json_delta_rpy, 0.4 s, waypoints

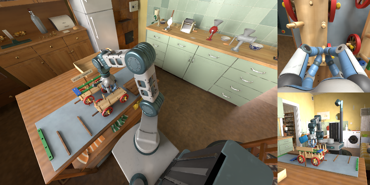R 500 -26 920, 0 -1 -100, 80 -61 1, 7, tips 0 -13 156, 13 0 156, 0 12 157, -13 0 156. Base. Camera -3 114 1490, 47 -40 -79, -65 -76 0

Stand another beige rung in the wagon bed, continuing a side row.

{"arm": {"position": {"x": 0.3, "y": 0.0, "z": 0.0}, "rotation": {"roll": 0.6, "pitch": 0.4, "yaw": 0.1}, "grip": 0.03, "thumb": {"thumb_x": 0.0, "thumb_y": -1.1, "thumb_z": 0.6}, "index": {"index_x": 0.6, "index_y": 0.0, "index_z": 0.0}, "middle": {"middle_x": 0.0, "middle_y": 0.6, "middle_z": 0.0}, "ring": {"ring_x": -1.6, "ring_y": 0.0, "ring_z": 0.0}}, "base": {"forward": 0.1, "left": 0.0, "turn_left": 0.1}}
